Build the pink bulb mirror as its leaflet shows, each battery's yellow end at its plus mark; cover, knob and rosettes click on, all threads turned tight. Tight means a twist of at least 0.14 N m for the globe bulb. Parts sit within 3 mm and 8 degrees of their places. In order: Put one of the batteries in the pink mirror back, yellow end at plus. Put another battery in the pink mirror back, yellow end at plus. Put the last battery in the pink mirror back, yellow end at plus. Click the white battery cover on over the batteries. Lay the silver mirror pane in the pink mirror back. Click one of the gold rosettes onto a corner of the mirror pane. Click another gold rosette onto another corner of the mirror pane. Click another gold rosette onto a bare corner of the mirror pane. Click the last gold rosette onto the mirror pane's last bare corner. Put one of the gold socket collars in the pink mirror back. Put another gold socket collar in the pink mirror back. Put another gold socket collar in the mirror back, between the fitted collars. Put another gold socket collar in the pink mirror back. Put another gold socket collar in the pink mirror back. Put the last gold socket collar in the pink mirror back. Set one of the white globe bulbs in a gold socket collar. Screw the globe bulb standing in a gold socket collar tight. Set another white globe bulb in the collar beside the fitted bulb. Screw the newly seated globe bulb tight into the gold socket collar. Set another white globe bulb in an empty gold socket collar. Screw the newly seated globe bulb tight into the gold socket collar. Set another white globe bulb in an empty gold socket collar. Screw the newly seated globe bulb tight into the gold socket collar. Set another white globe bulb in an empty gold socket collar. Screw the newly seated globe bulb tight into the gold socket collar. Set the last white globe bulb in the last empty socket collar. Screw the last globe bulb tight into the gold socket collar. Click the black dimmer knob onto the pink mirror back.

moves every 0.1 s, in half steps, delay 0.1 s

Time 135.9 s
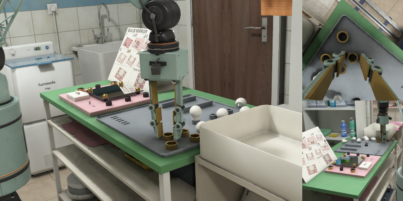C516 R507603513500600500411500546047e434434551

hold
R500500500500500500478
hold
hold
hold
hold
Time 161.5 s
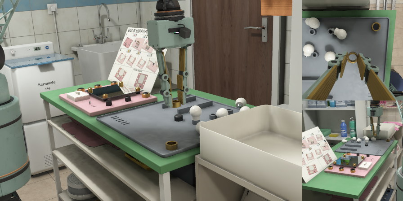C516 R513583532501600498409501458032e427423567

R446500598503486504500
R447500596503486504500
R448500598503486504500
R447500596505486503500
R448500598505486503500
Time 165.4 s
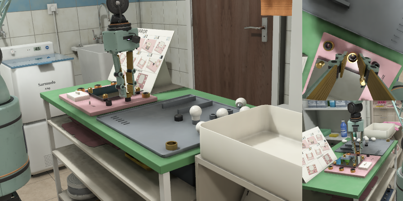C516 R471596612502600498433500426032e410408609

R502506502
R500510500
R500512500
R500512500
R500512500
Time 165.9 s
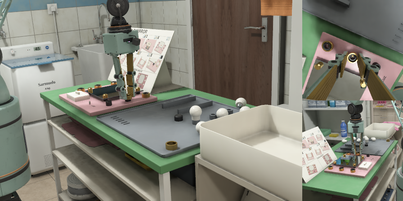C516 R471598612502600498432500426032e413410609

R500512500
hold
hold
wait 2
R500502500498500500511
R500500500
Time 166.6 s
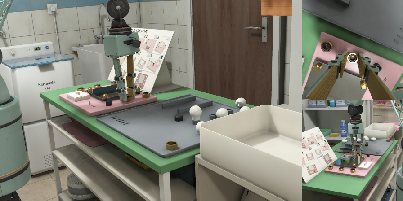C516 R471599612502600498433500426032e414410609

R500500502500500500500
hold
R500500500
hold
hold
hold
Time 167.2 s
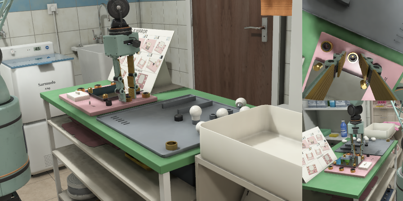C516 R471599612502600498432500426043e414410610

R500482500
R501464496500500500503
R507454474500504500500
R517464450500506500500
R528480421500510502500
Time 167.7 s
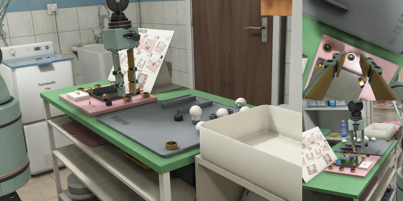C516 R472592609503600497431500427046e409407608

R532492404500512502500
R537500395500514500500
R535500395498514500500
R535502395498514500500
R534504394496514501500
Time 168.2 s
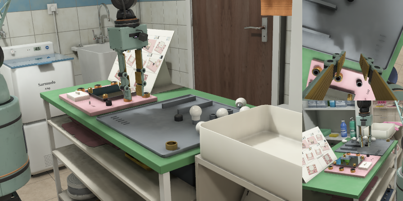C516 R481590581501600500423501436046e412410591

R536500393496514499500
R537500395496514499500
R534502394496514499500
R534502394496514499500
R534502394496514499500
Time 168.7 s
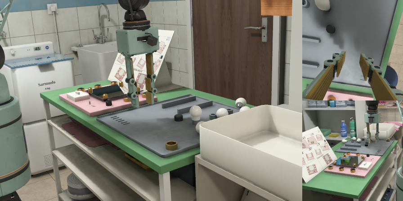C516 R490590553501600501415501447046e418415576

R535502395496514499500
R535502395496514499500
R537502395496514501500
R536502393496512501500
R537502395496512499500
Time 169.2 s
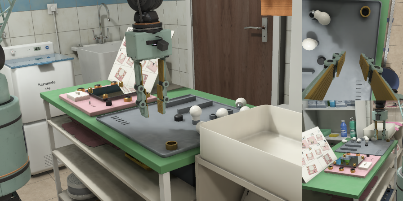C516 R499590526499600501410500457046e423423561

R535502395496514499500
R535502395496514499500
R534504400498514498500
R530506411498512498500
R521520439496508499500
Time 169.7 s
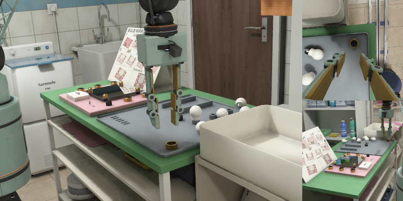C516 R506590502499600502405500468046e428430548

R512534469
R504528489
R501516496
R500504502
hold
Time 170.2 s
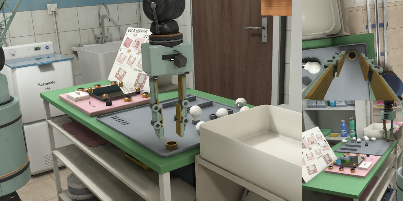C516 R509596495499600501405500470046e431436543

hold
hold
R500512500
R500522500
R500532500
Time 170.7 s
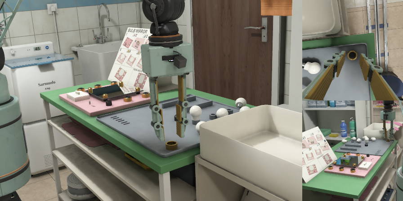C516 R509598495500600500405500470046e432437543

R500532500
R500524500500500498500
R500514500
hold
R500502500
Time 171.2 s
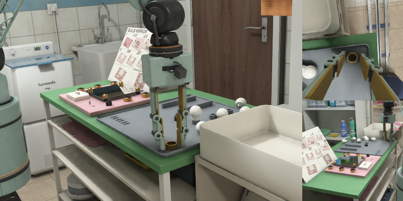C516 R509603495500600500405500470046e434439541

hold
R500502500500500500478
hold
R500500500
hold
hold
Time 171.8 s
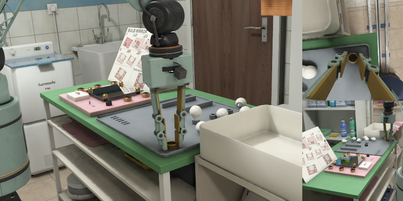C516 R509603495500600500405500470032e434439541

hold
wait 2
R500482500
R500460500
R497434505
R491426516
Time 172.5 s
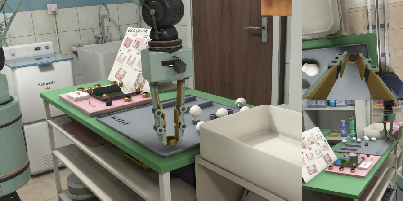C516 R509596496501600500405501470032e431435543

R474440546500494502500
R460466577500488502500
R449488595500486502500
R446494600502486502500
R446500600503486504500
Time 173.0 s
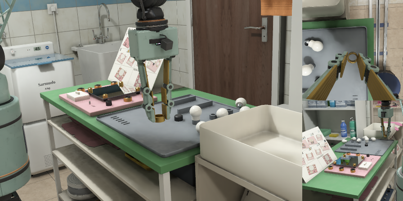C516 R500587512501600498407501462032e423425554

R446500600505486503500
R446500600505486503500
R446500600505484503500
R446500600503484504500
R446500600503486504500
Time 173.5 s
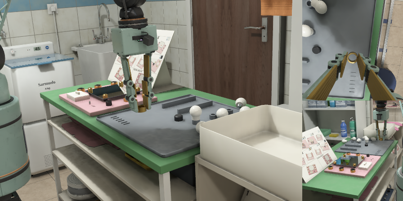C516 R486587539502600498413501450032e414414568

R446500600505486503500
R448500600505486503500
R446500600505486503500
R446500600505486503500
R446502600505486503500
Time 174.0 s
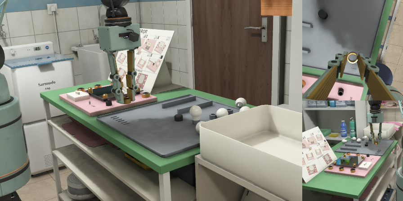C516 R471587567501600498421500439032e404406586

R446502602505484503500
R446500600504484501500
R446500598505486503500
R449504593505488503500
R457510584505488503500
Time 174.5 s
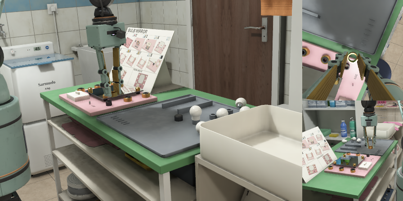C516 R457587593501600497430499429032e396401599

R472526554
R488538525507496503500
R499534504
R500518500
hold
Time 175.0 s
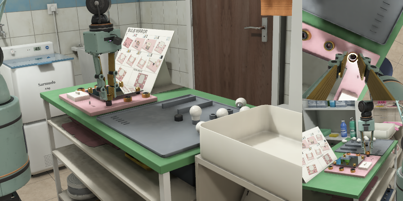C516 R453594601500600500432500426032e400403602

hold
hold
R500500500
R498502500495500497500
R498504500495500493500
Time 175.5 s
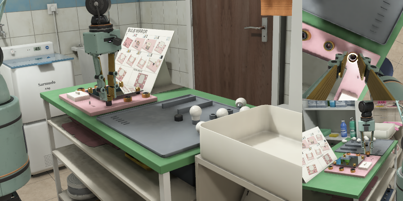C516 R453594601501600499432500426032e401403602

R498506502495500493500
R500508500
R500512500
R500512500
R500512500
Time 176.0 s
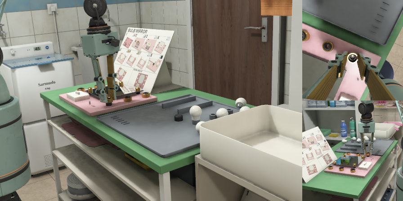C516 R453597601504600497432500426032e402404603

R500510500
R500512500
R500512500
R500508500
hold
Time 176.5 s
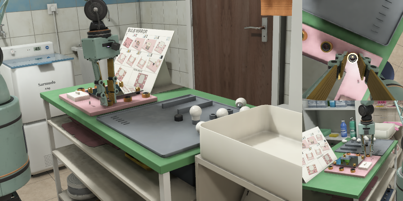C516 R453600601503600497432500426032e405406603

hold
R500502500500500500511
R500500500
hold
hold
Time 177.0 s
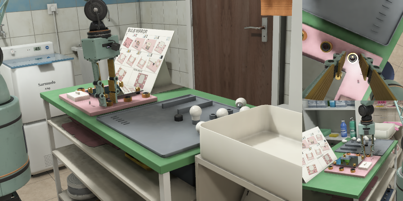C516 R453600601504600497432500426044e405406603

hold
hold
R500482500
R502460500
R504434497
R513428491500502502510
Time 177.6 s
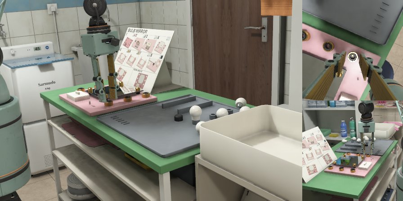C516 R453594601504600497432500426043e401404603

R541442470500504502500
R572464449500506502500
R589486436502508502500
R591494433500510502500
R593500431500510500500
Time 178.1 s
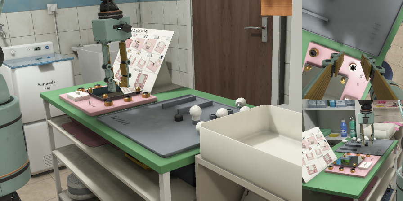C516 R470582588502600499428501430054e399403596

R593500433498508500500
R593498431498508498500
R595500433498508498500
R593500433497508496500
R591500433497510496500
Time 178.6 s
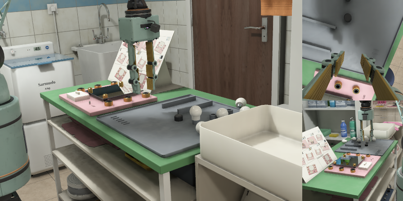C516 R494582571500600500423500436054e415411587

R591498433498510498500
R593500431498508498500
R595502433497508496500
R591500433499510496500
R587500436499508496500
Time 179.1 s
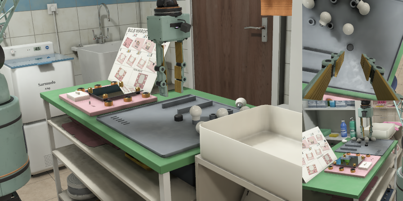C516 R518581553499600501418500442054e430423577

R580502442497508496500
R559510456497506496500
R539518472
R520516486497502496500
R507510497
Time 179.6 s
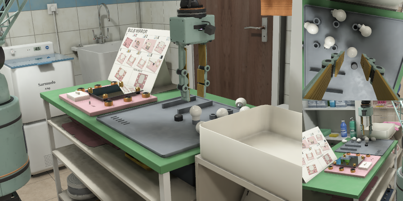C516 R531583543499600501416499446054e439431571

R500504500
hold
hold
hold
R500512500
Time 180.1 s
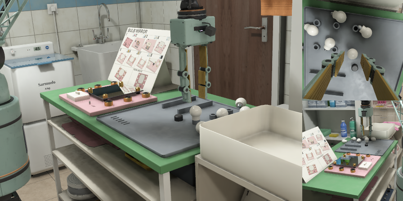C516 R532584543500600500416500446054e439432571

R500524500
R500538500
R500544500
R500544500
R500536500
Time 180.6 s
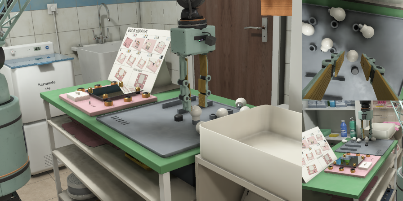C516 R532592543500600500416500446054e442435570

R500522500
R500512500
R500504500
hold
hold
R500500500500500500477
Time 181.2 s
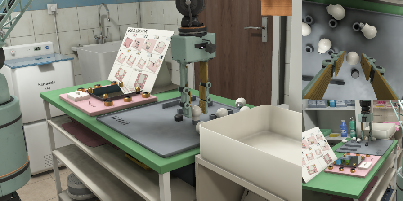C516 R532597543500600500416500446054e444437570

hold
hold
hold
hold
hold
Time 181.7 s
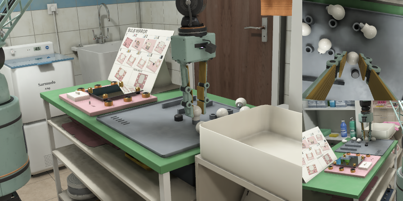C516 R532597543500600500416500446037e444437570

hold
R500500500500500500492
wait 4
R498480500
R498458502
R495432507500498500500
R490428520500494500500
R469442551500484502500
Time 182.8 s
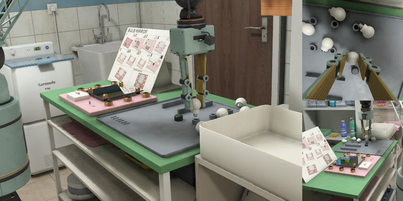C516 R531587544501600500416500445037e438431572

R453470582500476502500
R442492601500474502500
R441498603500472502500
R440500601503472504500
R440500601503472504500
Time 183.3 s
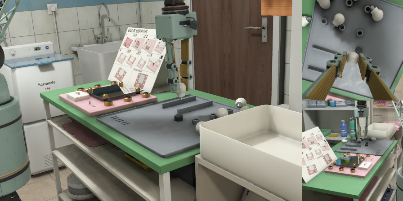C516 R518581567502600498430500428037e427419586

R438500602503472504500
R441500603503472504500
R440500601505472503500
R440500601505470503500
R440500601505470503500
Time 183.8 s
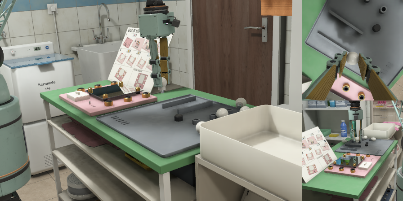C516 R504581591502600498448499414037e419413598

R441500603503472504500
R441500603503472504500
R441502603505472503500
R440502601505472503500
R441500603505472503500
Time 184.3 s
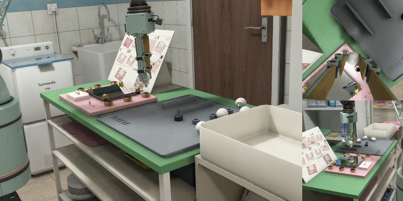C516 R487581620502600498475499403037e408407614

R441500603503472504500
R440500601503472504500
R441502603505470503500
R441500603505470503500
R443500603505472503500
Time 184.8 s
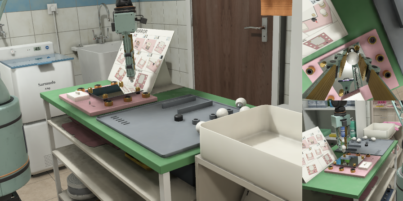C516 R471581647502600498501497400037e399404627

R441500603505472505500
R441500603505472505500
R440502601505472503500
R443504597505474503500
R450510587505476503500
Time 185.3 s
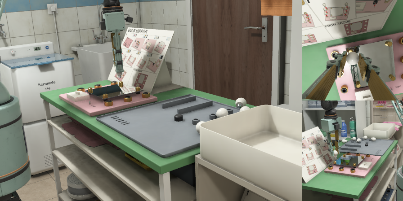C516 R456581674502600497527497404037e391404639

R468524557505484505500
R485538527
R497532507505498503500
R500516502
R500504500502500500500
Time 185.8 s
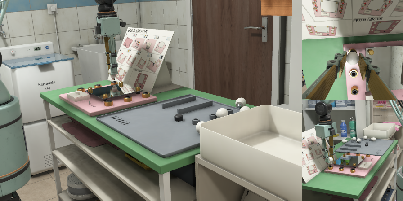C516 R450587684500600499536499407037e394407645

hold
hold
hold
R502502500
hold
R502506502
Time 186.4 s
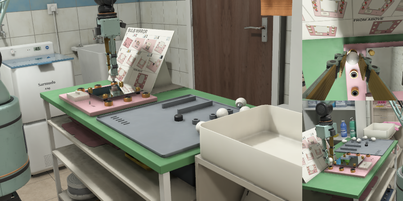C516 R450588684500600500536500407037e394407645

R502510502
R502512500
R500510498
R500506500
hold
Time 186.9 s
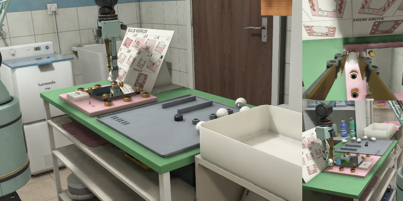C516 R451590684500600500536500407037e396408646

hold
R500502500500534500500
R500504500500568500500
R500504500502584500500
R500504500502584500500
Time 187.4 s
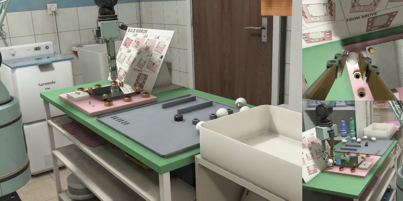C516 R451590684500600500505500400037e396408646

R500504500500584500500
R500504500502584500500
R500504500502584500500
R500504500502584500500
R500504500502584500500
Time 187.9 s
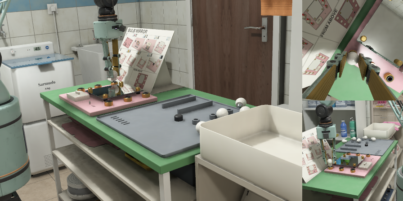C516 R451590684500600499440500420037e396408647

R500504500502584500500
R500504500502586500500
R500504500502584500500
R500504500502584498500
R500504500502584498500
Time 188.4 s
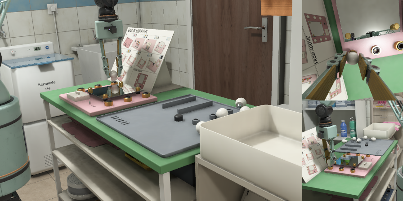C516 R451590684500600500401500484037e396408647

R500504500502584498500
R500504500502584498500
R500504500500586500500
R500504500500586500500
R500504500500584500500
